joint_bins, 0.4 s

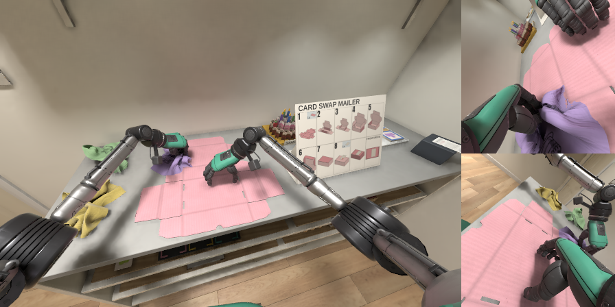R joints 53 22 -45 83 72 -79 -50, 519 -22 27, 1 0 -100, 2 100 0, 77, tips 15 1 124, 21 93 126, 4 93 126, -12 94 122, -28 93 108. L joints 58 24 -38 63 62 -56 -58, 690 155 23, 34 10 -94, -42 91 -6, 0, tips 15 -45 121, 22 -55 126, 3 -52 124, -13 -48 122, -28 -50 109. Torso joints 230. Base. Head -6 33. Camera 150 -9 488, 75 -8 -66, -10 -99 1

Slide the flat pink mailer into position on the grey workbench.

123 125 126 118 126 136 119 207 128 128 128 128 128 128 128 128 128 128 128 128 128 128 128 130 126 128 123 129 128 126 0 128 127 127 128 129 128 128 129 128 128 128 128 128 128 128 128 128 128 128 128 128
